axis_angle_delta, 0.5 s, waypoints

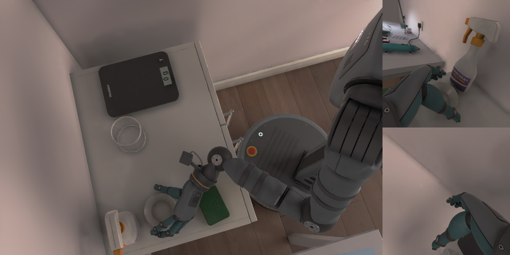R 537 15 365, 10 99 -8, 99 -10 -4, 96, tips 15 -12 123, 21 106 124, 4 106 125, -13 107 122, -28 104 102. L 338 461 45, 65 46 -61, 48 -87 -13, 96, tips 15 12 123, 21 -106 124, 4 -106 125, -13 -107 122, -28 -104 102. Camera 231 445 985, 14 -23 -96, -87 -49 -1

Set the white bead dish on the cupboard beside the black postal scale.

right position: 0.0 0.0 0.0
left position: 1.1 0.7 -1.6; rotation: -0.56 0.83 -0.03 0.1
